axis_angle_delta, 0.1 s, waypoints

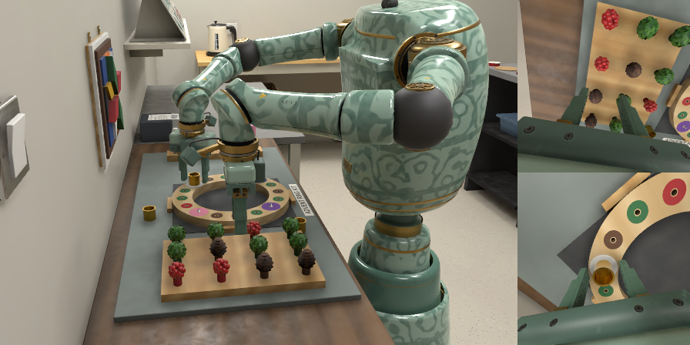R 537 -99 56, 0 0 -100, -91 42 0, 48. L 471 345 144, 0 0 -100, -4 -100 0, 48. Base. Camera 564 1165 557, -14 -92 -36, -99 16 0

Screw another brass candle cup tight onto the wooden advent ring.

right position: 0.1 0.0 0.1; rotation: 0.21 -0.42 0.88 0.3
left position: 0.0 -0.2 0.0
base: 0.0 -0.1 0.0
